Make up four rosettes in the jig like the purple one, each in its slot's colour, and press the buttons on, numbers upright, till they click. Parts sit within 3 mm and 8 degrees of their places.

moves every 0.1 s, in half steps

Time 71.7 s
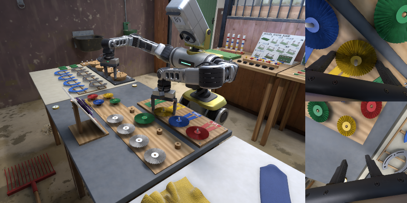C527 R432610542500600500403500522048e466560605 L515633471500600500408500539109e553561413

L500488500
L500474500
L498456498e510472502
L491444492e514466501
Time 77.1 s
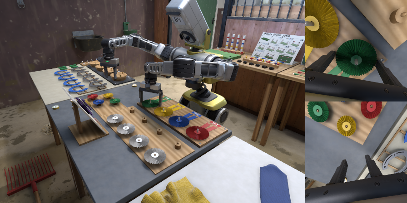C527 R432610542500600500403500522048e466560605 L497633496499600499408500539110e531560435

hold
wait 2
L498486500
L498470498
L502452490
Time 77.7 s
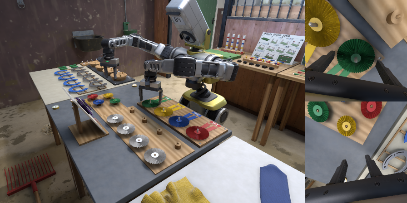C527 R432610542500600500403500522048e466560605 L497629496499600499408500539110e532559435

L502442478500500500494
L502450443
L505468407
L507484383e568496429
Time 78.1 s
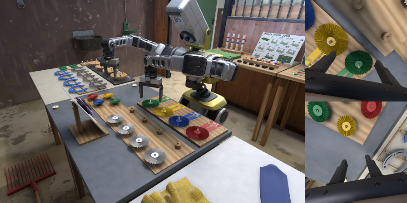C527 R432610542500600500403500522048e466560605 L497620484499600500408499539104e540555426

L507494373e574502432
L508500371e574510439
L506502371e573514446
L506500371e569514456
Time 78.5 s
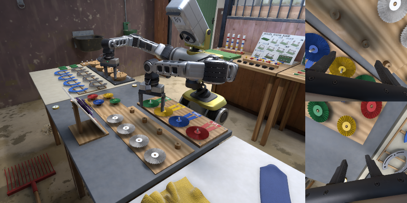C527 R432610542500600500403500522048e466560605 L499619453499600500408499540104e556556413

L506500369500500500494e564516463
L508500369e558514470
L508500369e549510479
L508500371
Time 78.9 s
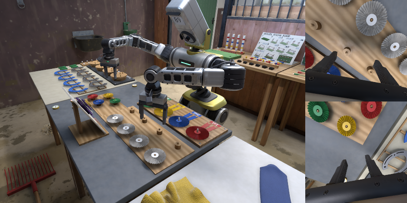C527 R432610542500600500403500522048e466560605 L500619425499600500408499539098e569559406

L506500371
L506502371
L505502373
L505506385
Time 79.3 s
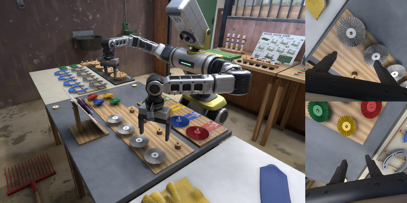C527 R432610542500600500403500522048e466560605 L502620397499600501408499539098e574563404

L504512401498500500500
L502518433
L500518465
L500510488
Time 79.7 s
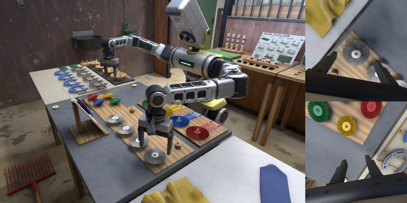C527 R432610542500600500403500522048e466560605 L502623385500600500408500539098e572566404

hold
L498500500
hold
L500502502
L500514502
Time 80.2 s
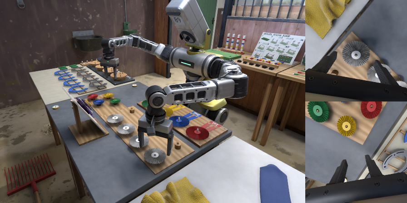C527 R432610542500600500403500522048e466560605 L502623385499600500408500539098e572566404

L500526500
L498532500
L500530500
L500520500
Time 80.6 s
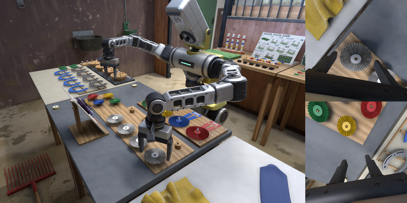C527 R432610542500600500403500522048e466560605 L502629384500600500408500539098e572568403

L500510500500500500483
hold
hold
hold
L500498500
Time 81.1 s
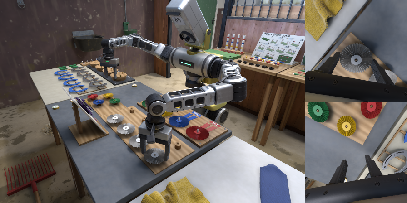C527 R432610542500600500403500522048e466560605 L502630384500600500408500539083e572569403

L500488500
L500474500
L504460503
L512454510
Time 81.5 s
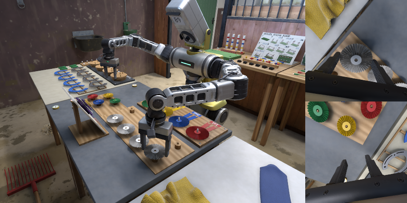C527 R432610542500600500403500522048e466560605 L503624385499600500408500539083e572567403

L535460529e540472493
L558472547
L580486564
L592496574
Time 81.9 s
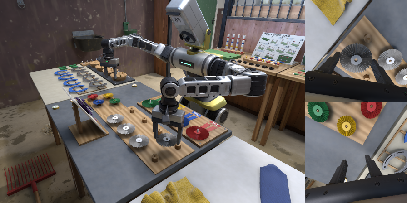C527 R432610542500600500403500522048e466560605 L516619396499600499408500539083e586563402

L595500579
L597502579
L597502579
L594504576e583510515
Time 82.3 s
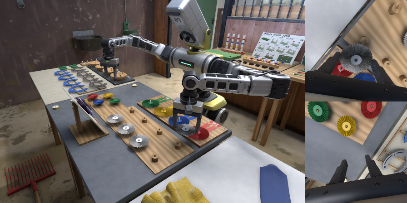C527 R432610542500600500403500522048e466560605 L537619413499600499408499540083e607566402

L585508569
L571514558
L548518539
L524518523
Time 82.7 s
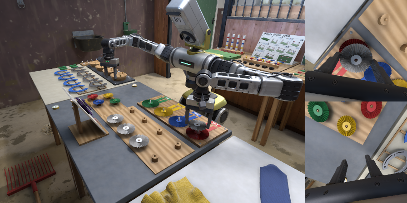C527 R432610542500600500403500522048e466560605 L549622423499600499408499539083e620569405

L508512510
hold
hold
hold
L502508498500500498500
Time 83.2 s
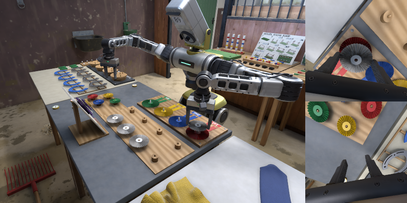C527 R432610542500600500403500522048e466560605 L551623424500600500408500539083e620570406

L502518498
L502524498
L502526500
L500524500
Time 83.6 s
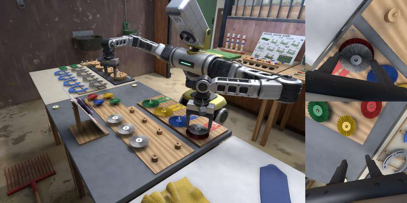C527 R432610542500600500403500522048e466560605 L551629424500600500408500539083e620571406

L500520500
L500514500
L500508500500500500512
hold
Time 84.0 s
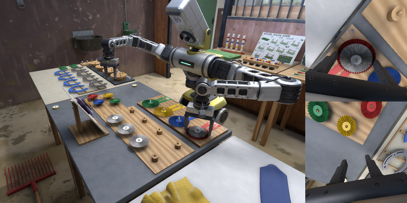C527 R432610542500600500403500522048e466560605 L551631424500600500408501539095e620571405

hold
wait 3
L500488500500500500503
L498472500
L492456499
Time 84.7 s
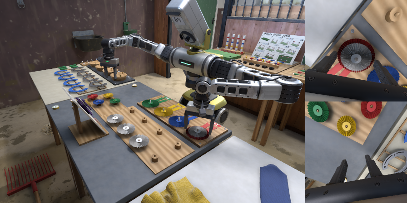C527 R432610542500600500403500522048e466560605 L551628424500600500408500539098e620571405

L481450494
L448458486500496500500
L415472476500492500500e416462480
L392488470500490500500
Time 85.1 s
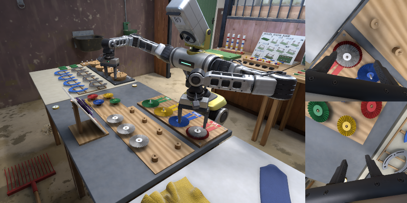C527 R432610542500600500403500522048e466560605 L540620421501600500407501537098e610565403

L382496468500490502500
L376502467500490502500
L374502464500490500500
L376502465500488500500
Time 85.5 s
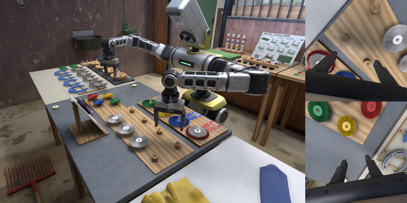C527 R432610542500600500403500522048e466560605 L514619414501600500404501530098e585562402

L378504467500488502500e388496524
L390510469498492502500
L407514473498494502500
L436518482
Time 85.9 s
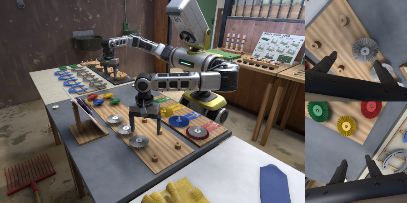C527 R432610542500600500403500522048e466560605 L490621408501600500403501523098e562562408

L465518489
L487512494
hold
hold
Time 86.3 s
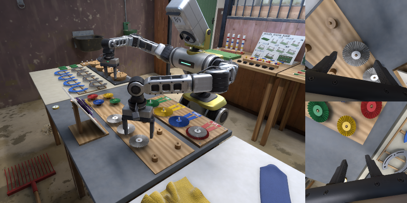C527 R432610542500600500403500522048e466560605 L486623406500600500403500523098e558564410

hold
L500514500
L500528500
L500534500
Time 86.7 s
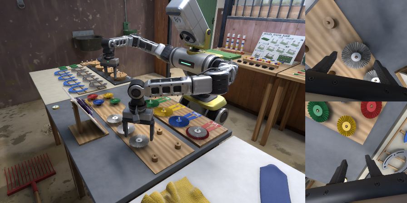C527 R432610542500600500403500522048e466560605 L486626406500600500403500523098e558565410

L500530500
L500520500
L500510500500500500484
hold
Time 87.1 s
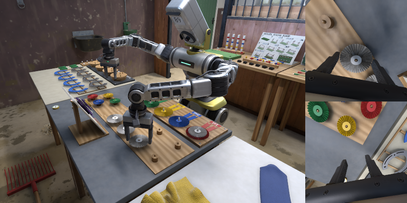C527 R432610542500600500403500522048e466560605 L486630406500600500403500523083e557568410

hold
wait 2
L500490500
L500476502
L503458505
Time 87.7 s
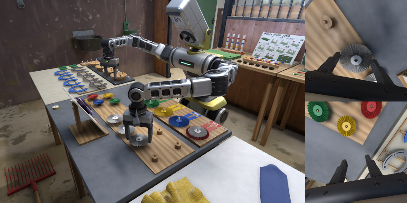C527 R432610542500600500403500522048e466560605 L486628406500600500403500523083e557567410

L512452510
L533460529
L556474549
L577486567e567478478
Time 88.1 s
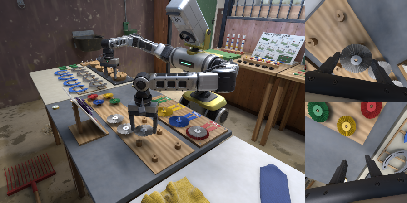C527 R432610542500600500403500522048e466560605 L491620411500600500403500523083e565562407

L589494580
L594500583
L593502582
L592502584
